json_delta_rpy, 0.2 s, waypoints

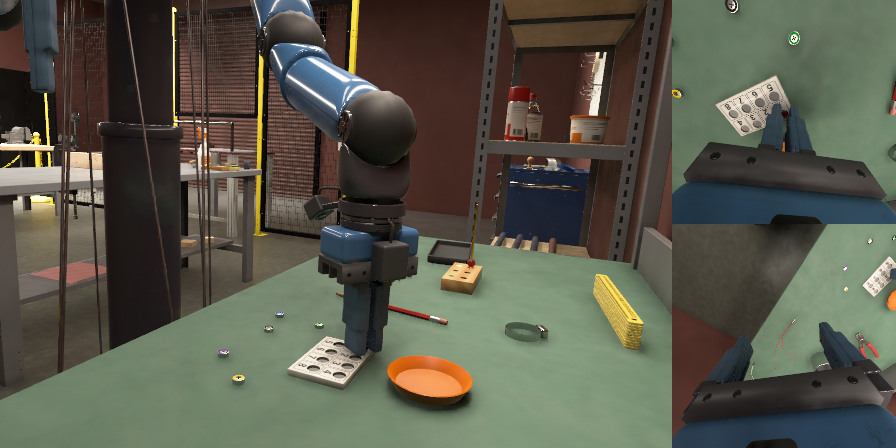R 631 -102 266, 0 0 -100, 0 100 0, 94. L 613 235 20, 0 0 -100, -17 98 0, 10. Camera 1045 28 229, -92 36 -17, 35 93 5

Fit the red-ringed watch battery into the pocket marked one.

{"right": {"position": {"x": -0.1, "y": 0.0, "z": 0.0}}, "left": {"position": {"x": 0.5, "y": 0.0, "z": 0.2}, "rotation": {"roll": 0.1, "pitch": -0.2, "yaw": 0.0}, "grip": 0.27}}
